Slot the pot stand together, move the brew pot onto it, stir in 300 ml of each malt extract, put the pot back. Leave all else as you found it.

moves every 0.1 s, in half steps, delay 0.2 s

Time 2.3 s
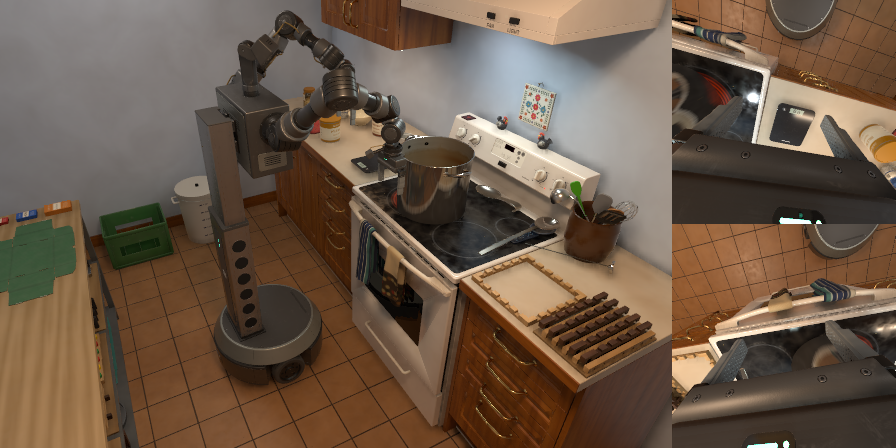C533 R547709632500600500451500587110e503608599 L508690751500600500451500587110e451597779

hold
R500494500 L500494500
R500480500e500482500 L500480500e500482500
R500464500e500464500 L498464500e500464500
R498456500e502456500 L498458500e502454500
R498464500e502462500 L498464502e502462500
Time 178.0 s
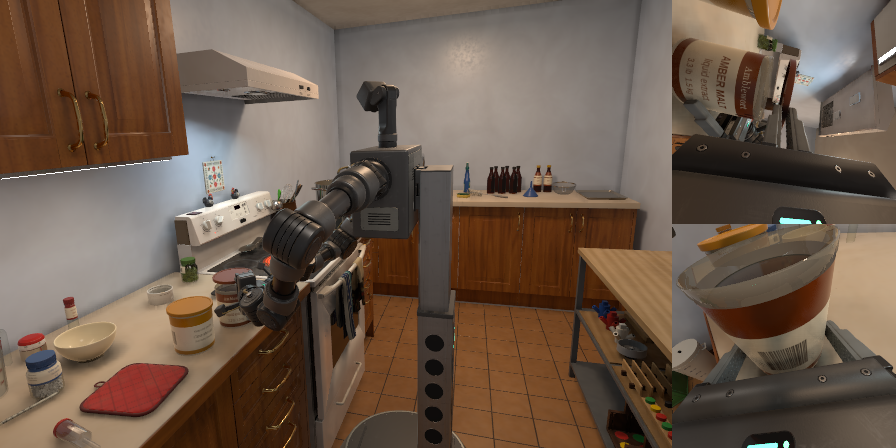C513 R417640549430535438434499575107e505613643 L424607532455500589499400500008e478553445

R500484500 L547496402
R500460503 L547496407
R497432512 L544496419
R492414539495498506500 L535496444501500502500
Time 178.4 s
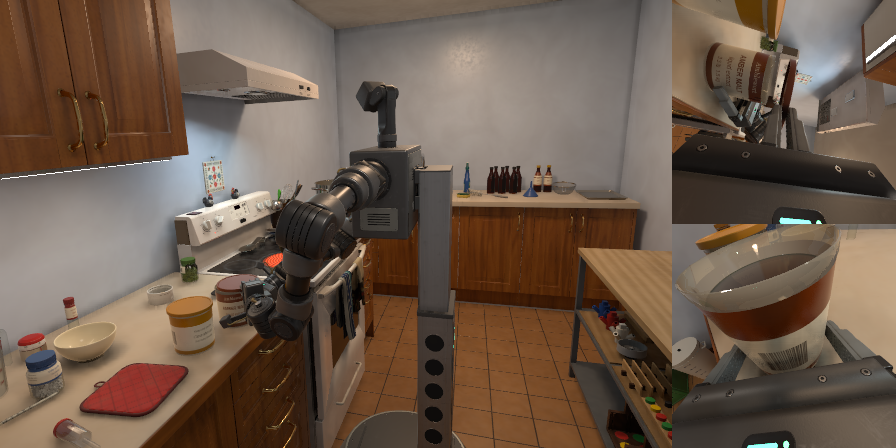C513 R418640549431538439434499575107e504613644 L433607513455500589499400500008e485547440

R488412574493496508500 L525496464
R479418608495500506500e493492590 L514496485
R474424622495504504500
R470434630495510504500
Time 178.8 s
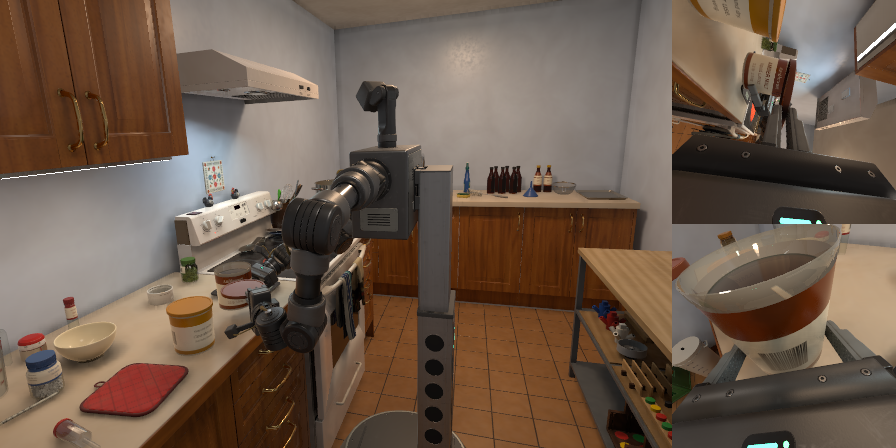C513 R416626559431538438433499574107e501610653 L439606502455500589499400500008e489545439

R470434630496512505500
R471436632496516505500
R471438634496520505500
R472438639496526505500
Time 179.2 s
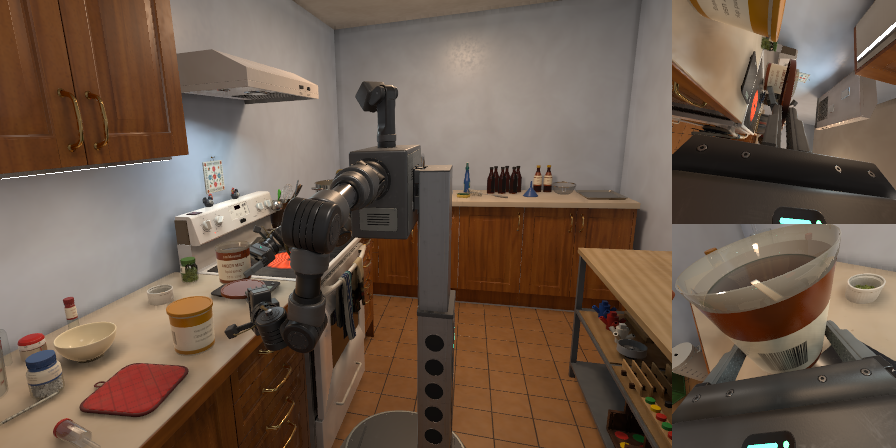C513 R411616582428538442437499577107e501607672 L439606502455500589499400500008e489545439

R472438639498528504500e518484564
R471436642498530504500e520484560
R473436638496532505500e518480557
R476438641496536505500
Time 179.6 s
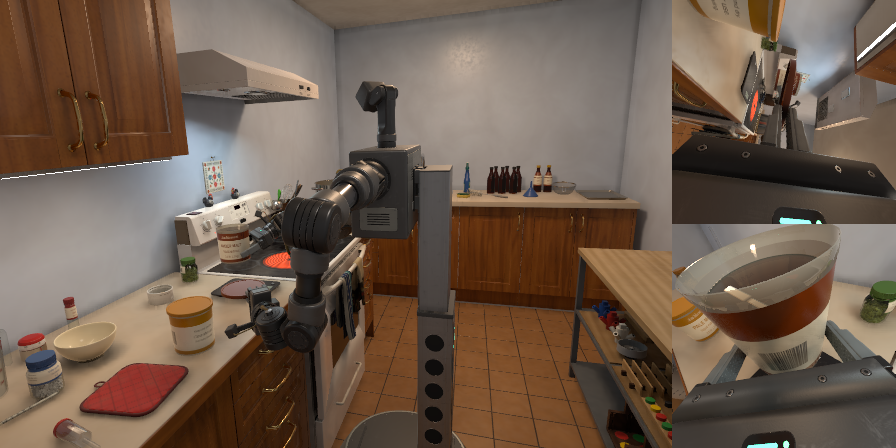C513 R405606614418538457453499588107e504603687 L439606502455500589500400500008e489545439

R480436643498538504500
R485438644499538506500
R487436645499540506500
R492440646499540506500e518482541
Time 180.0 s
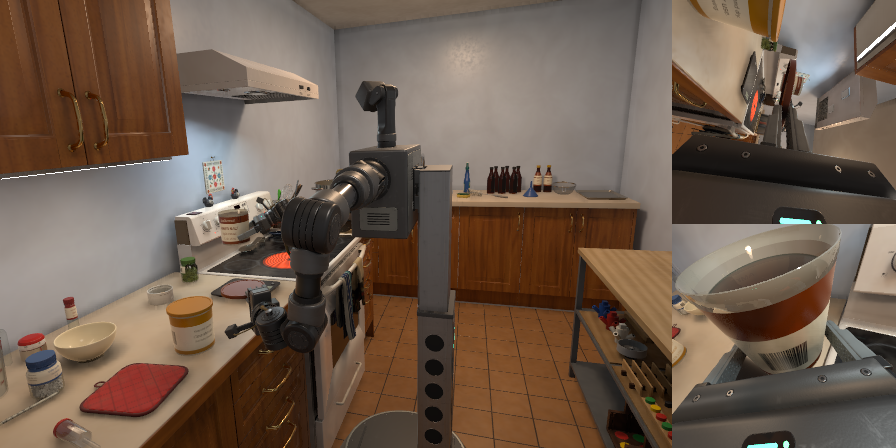C513 R400596642410538478476499597107e506599698 L439606502455500589499400500008e489545439

R498440647499538506500
R505448646499536506500
R511450647499534506500
R516456648501532504500
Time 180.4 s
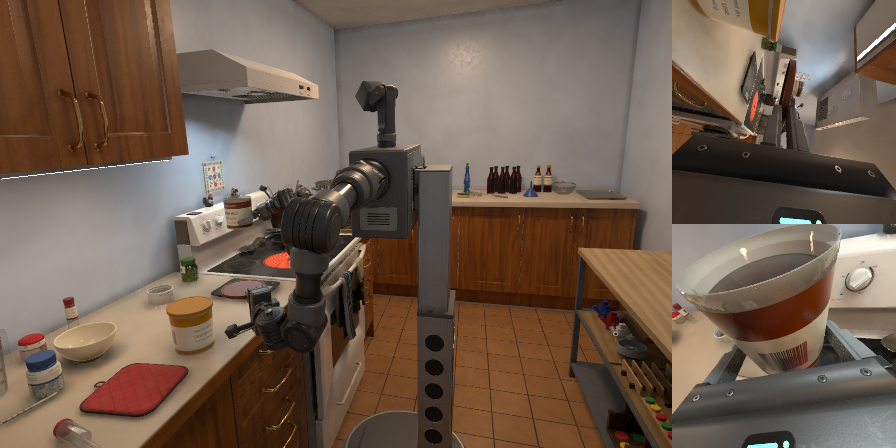C513 R399588671407538503503499600107e510594707 L439606502455500589499400500008e489545439

R523458650502530506500e538480547
R529464646502526506500
R534466642501526504500
R539464641501524504500
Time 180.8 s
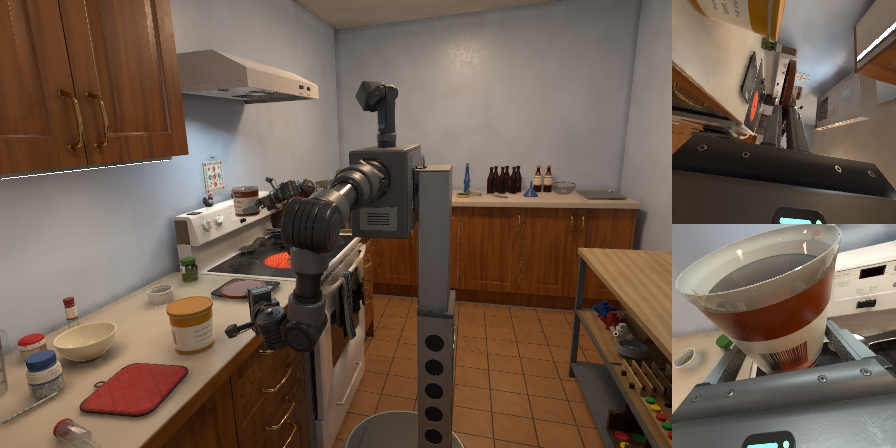C513 R401582698410537521522499597107e515589716 L439606502455500589499400500008e489545439

R542464639501524504500
R548466637502522503500e547478540
R551464634502522503500
R557466632502522503500
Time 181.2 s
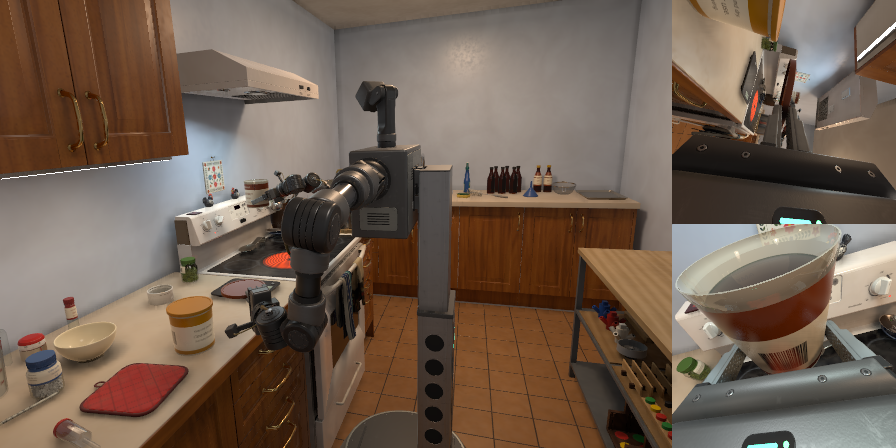C513 R409577730415537538540499591107e524584724 L439606502455500589500400500008e489545439

R559462628501522504500
R562462626502522503500
R565460623502522503500
R571460624502524503500e545474526
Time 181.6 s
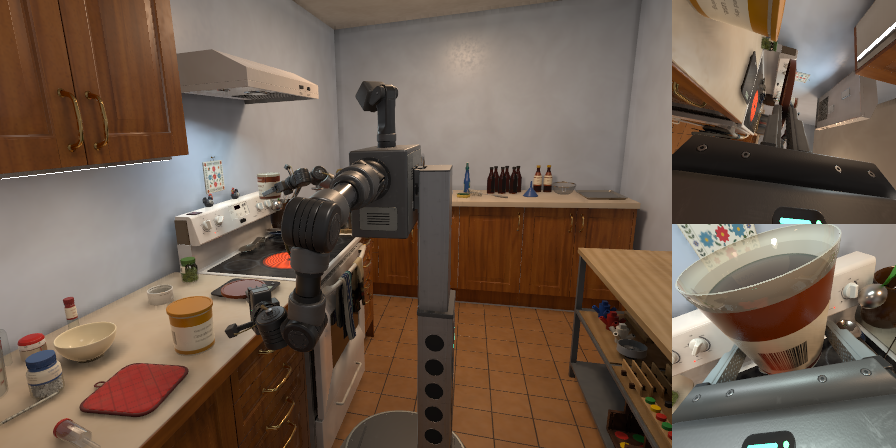C513 R420572758422537550554499584107e532579731 L439606502455500589500400500008e489545439

R575460619502524503500
R579460618504526502500
R582456616505526504500
R585458613502528503500
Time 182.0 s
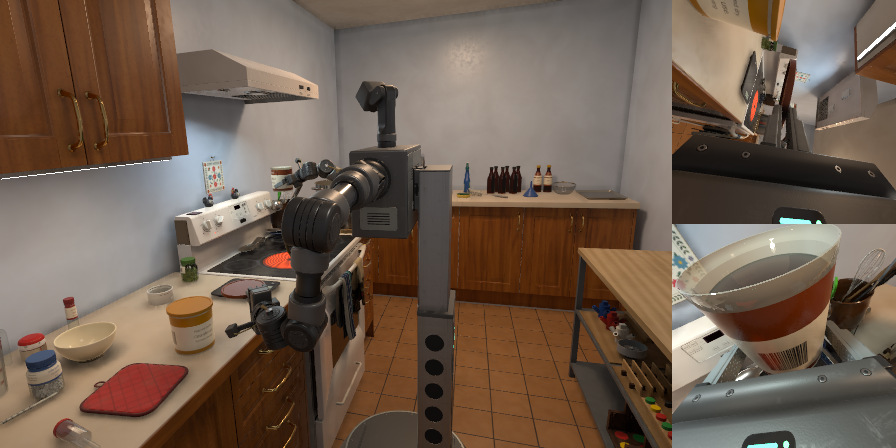C513 R434567784431538562567499574107e540572737 L439606503455500589500400500008e489545439

R589460608502530503500
R593460607504532502500e532476513
R598462607504532502500
R600470603504534502500
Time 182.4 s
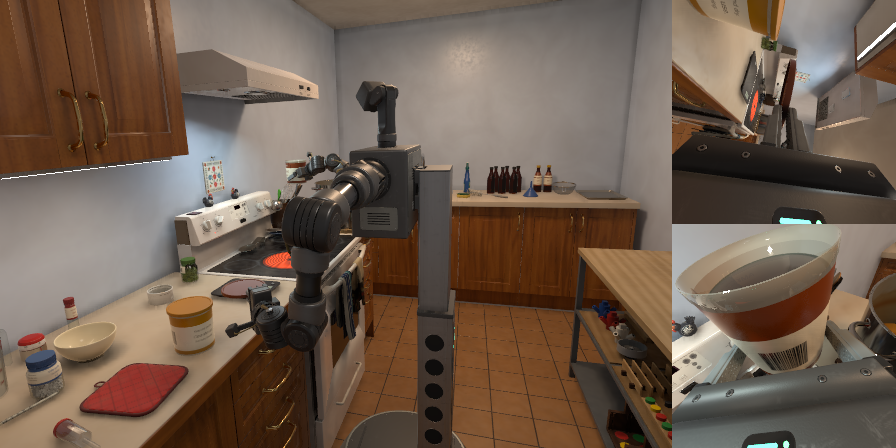C513 R451561808445537575581499559107e547565741 L439606503455500589500400500008e489545439

R603476597504534502500
R601484587504532502500
R592488576504530502500
R574494559504524502500
